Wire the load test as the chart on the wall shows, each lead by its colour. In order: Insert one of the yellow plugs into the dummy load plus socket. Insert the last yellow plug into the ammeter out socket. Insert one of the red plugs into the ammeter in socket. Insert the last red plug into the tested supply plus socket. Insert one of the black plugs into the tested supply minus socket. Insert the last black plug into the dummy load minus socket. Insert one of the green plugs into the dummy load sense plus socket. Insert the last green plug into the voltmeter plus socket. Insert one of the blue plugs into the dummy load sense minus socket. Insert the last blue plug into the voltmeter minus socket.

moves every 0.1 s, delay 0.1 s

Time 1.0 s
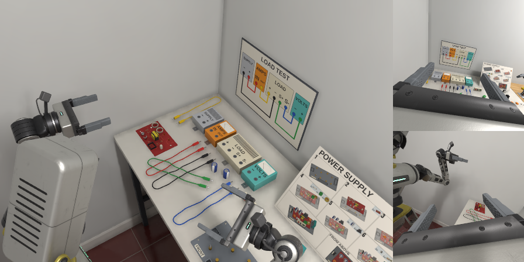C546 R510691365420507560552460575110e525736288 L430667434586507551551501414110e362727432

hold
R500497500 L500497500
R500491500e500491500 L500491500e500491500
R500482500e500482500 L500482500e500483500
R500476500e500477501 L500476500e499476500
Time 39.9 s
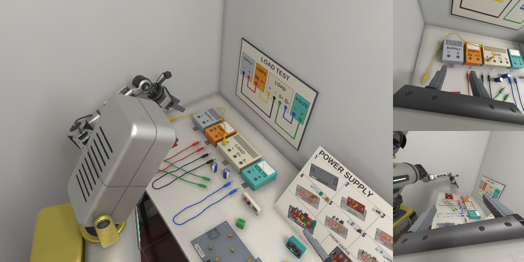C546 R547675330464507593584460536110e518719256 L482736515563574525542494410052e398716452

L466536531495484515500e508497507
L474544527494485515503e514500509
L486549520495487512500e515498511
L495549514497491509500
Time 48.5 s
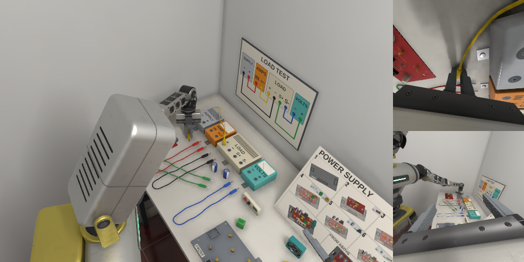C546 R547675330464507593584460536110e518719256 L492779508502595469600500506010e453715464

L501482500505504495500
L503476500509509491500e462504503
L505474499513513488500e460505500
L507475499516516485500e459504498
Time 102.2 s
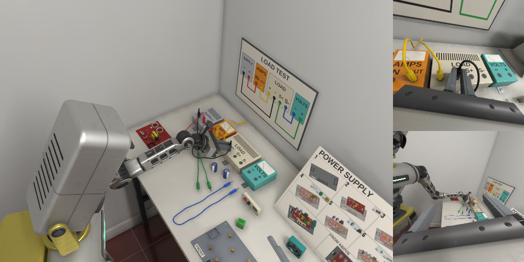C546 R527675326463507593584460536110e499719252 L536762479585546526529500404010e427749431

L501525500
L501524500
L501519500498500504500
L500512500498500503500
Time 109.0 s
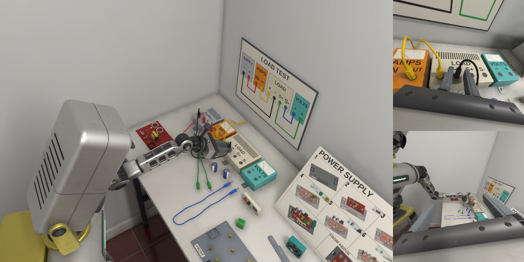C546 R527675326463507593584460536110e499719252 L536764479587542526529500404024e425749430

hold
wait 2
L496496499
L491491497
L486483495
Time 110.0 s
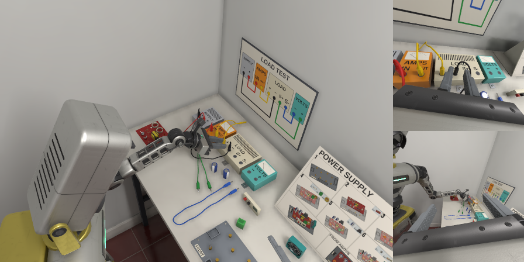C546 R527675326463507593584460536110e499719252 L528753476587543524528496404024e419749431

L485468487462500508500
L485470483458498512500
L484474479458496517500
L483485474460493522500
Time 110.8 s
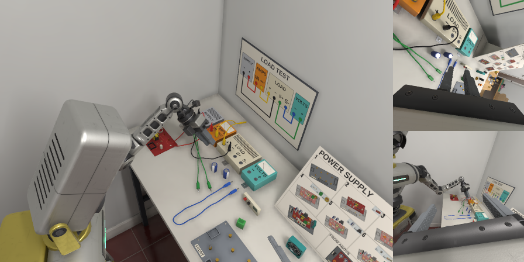C546 R527675326463507593584460536110e499719252 L514738459559576472563435457024e429737446

L495534484476480534500e507481514
L497536487479479534500e514484510
L498536489483479534500e519488504
L499535489488482528500e519497497
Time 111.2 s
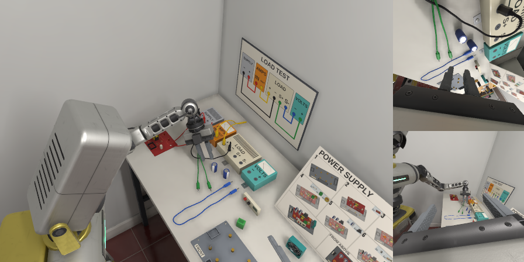C546 R527675326464507593584460536110e499719252 L511753451529584454595468500024e431728452

L501532489492487519500
L501524492496493510500
L501515495
L501506497
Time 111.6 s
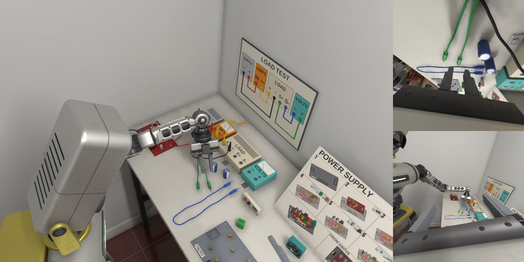C546 R527675326464507593584460536110e499719252 L511766447512584447598500522024e438729450

hold
L500500500
hold
L500501500
L501505497500499500500
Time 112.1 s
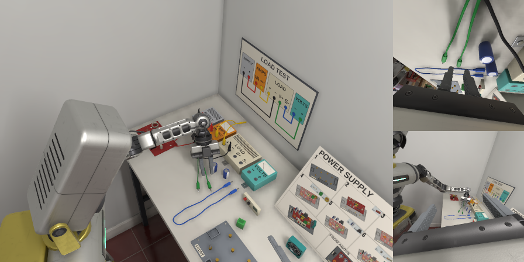C546 R527675326463507593584460536110e499719252 L512768447512584447598500522024e438729450

L502511494
L503518489500498500500
L504523486500497500500
L504520488
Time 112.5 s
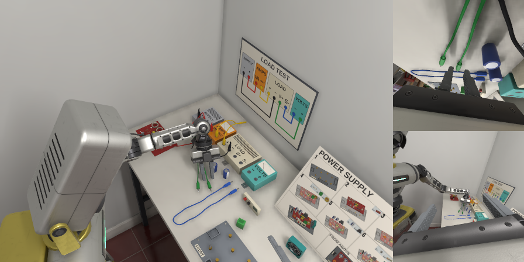C546 R527675326463507593584460536110e499719252 L513773443513584447597500524024e438731448

L502513492
L501506496
hold
L501501500500500500476
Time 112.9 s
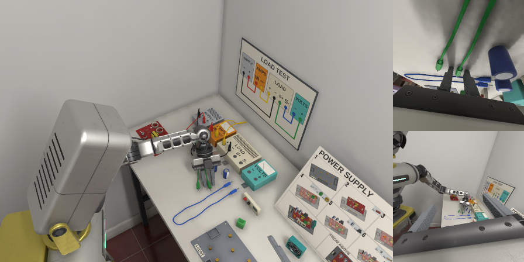C546 R527675326463507593584460536110e499719252 L513778440514584447597500525024e437734446

hold
hold
hold
hold
hold
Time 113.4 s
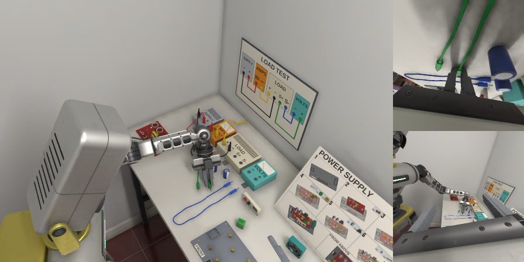C546 R527675326463507593584460536110e499719252 L513778440514584447597500525012e438734446

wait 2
L500494500
L500485500
L501472501501501499500
L502461501504504497500
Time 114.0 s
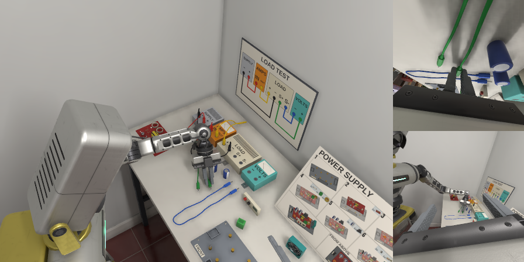C546 R527675326463507593584460536110e499719252 L513774440514584448597500525012e437733447

L502456503513510493500e501488510
L503455504521517489500
L506455507526521485500
L509457511528522484500
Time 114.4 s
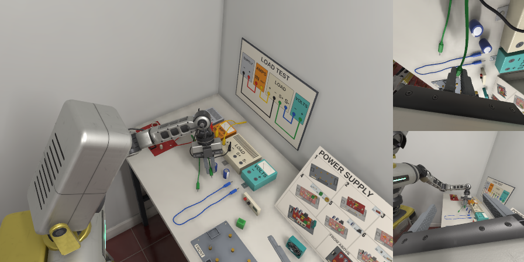C546 R527675326463507593584460536110e499720252 L515755442517592465598483505012e437728451

L514460516528522484500
L518463520528523484500
L522470525528523484500
L525477529528522484500
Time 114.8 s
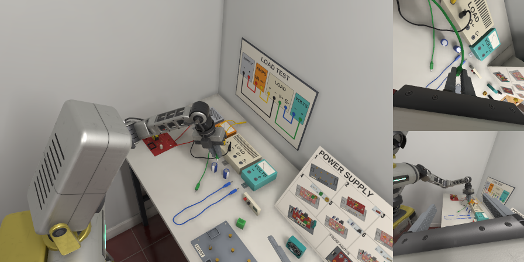C546 R527675326463507593584460536110e499719252 L521738449534594497586467461012e438719456

L528485532528522484500
L530494533529522483500
L529507533529522483500
L526518530528522484500
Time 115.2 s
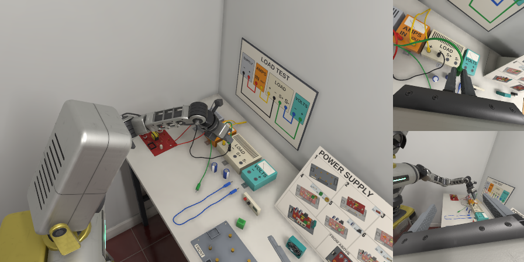C546 R527675326463507593584460536110e499719252 L534733463559579520559475423012e435715459

L519531522526521485500
L511541513523518486500
L504545506514512491500
L501543502506505496500
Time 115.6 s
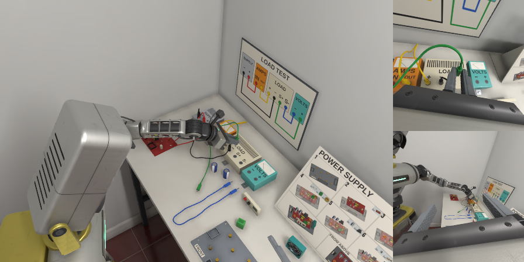C546 R527675326463507593584460536110e499719252 L541747471579556524531498405012e426719459

L500533500
L499521500
L499510501
hold
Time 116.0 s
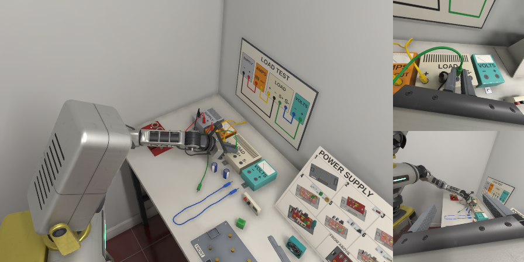C546 R527675326464507593584460536110e499719252 L541758471581553524529500404012e425724456

hold
hold
hold
hold
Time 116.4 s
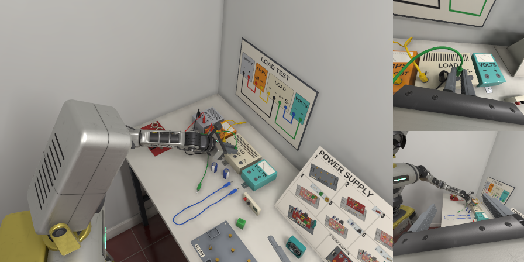C546 R527675326463507593584460536110e499719252 L541759471581554524529500404012e425725456

hold
hold
hold
hold
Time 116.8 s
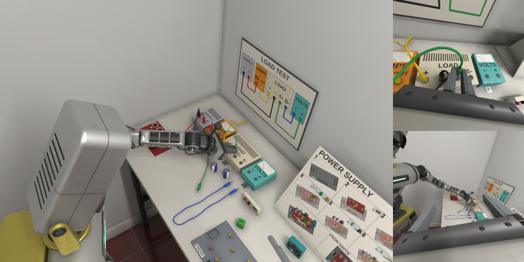C546 R527675326463507593584460536110e499719252 L541759471581554524529500404012e425725456

hold
hold
hold
hold
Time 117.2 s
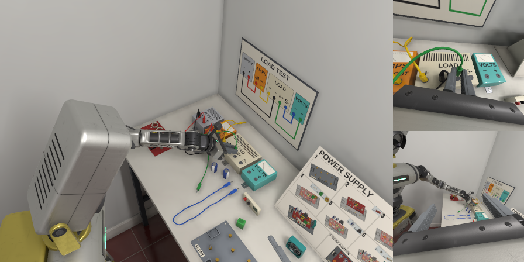C546 R527675326463507593584460536110e499719252 L541759471581554524529500404012e425725456

hold
hold
hold
hold
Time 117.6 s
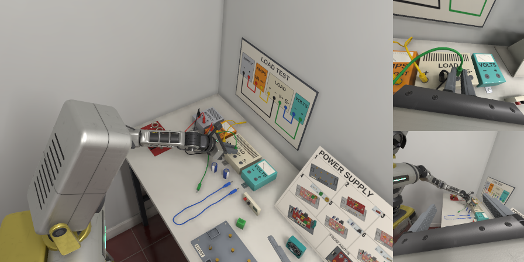C546 R527675326463507593584460536110e499719252 L541759471581554524529500404012e425725456

L501503498
L501506497
L501508498
L500509499
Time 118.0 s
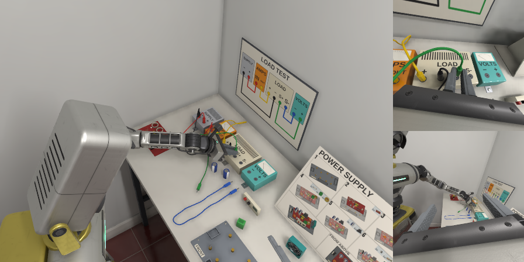C546 R527675326463507593584460536110e499719252 L541760471581554524529500404012e425726455

L499514499500500501500
L499521500499500503500
L499523499498500505500
L498523499498500506500
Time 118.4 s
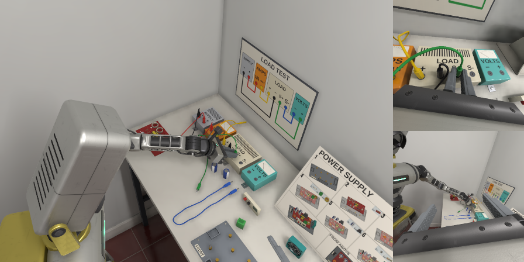C546 R527674326463507593584460536110e499719252 L541765471580554524529500404012e425727454

L498521499
L498520499
L498514499498500504500
L499508500499500502500
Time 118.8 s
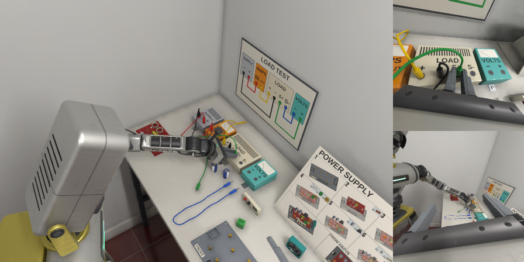C546 R527675325464507593584460536110e499719252 L541765471580554524529500404012e426728454

L500502500499500500500
L500498500500500500500
L500497500500500500500
hold
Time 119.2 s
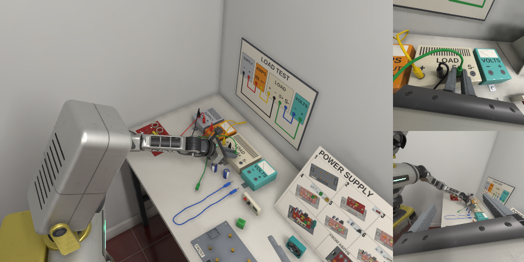C546 R527675326464507593584460536110e499720252 L541765471580554524529500404012e425728454

hold
L499497499500500499512
hold
hold
hold
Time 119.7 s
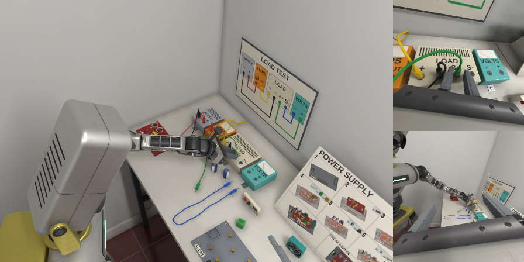C546 R527675326463507593584460536110e499719252 L541764470581554524529500404024e425728454

hold
hold
hold
L495495499
L490489498
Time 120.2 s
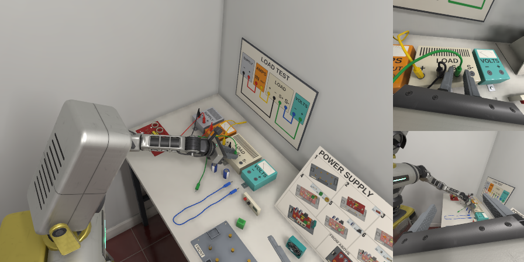C546 R527675326463507593584460536110e499719252 L541764470581554524529500404024e425728454

L485478495
L481470493499500501500
L480464492496497504500
L480463491492494508500e493470515
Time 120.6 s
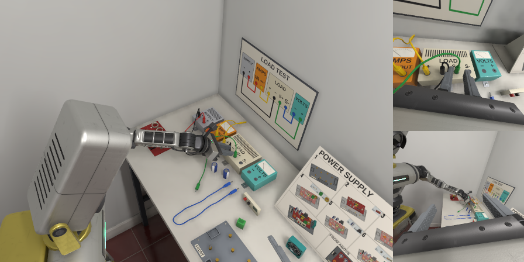C546 R527675326463507593584460536110e499719252 L535755468581554524529500404024e418723457

L479464490485489515500
L476467487479485521500
L471473481476483525500
L468482477475483526500
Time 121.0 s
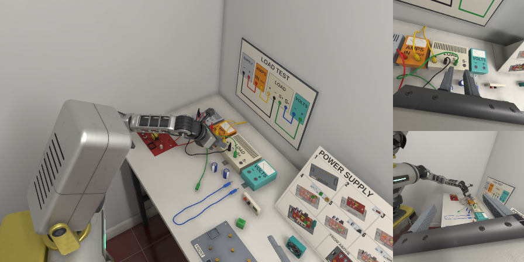C546 R527675326463507593584460536110e499719252 L525740464564573522545488411024e420712463

L467498476475482526500
L469513476475482526503
L474527478474482526500e516505495
L480535481474482526500e514501497
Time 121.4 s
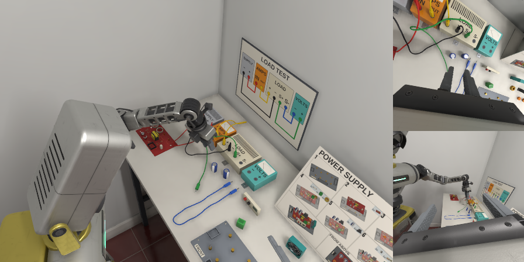C546 R527675326463507593584460536110e499719252 L511738454528596503572481433025e430712462

L485540485475482525500e514501497
L489541488477483524500e517505494
L492540489481486519500
L495537490487490513500
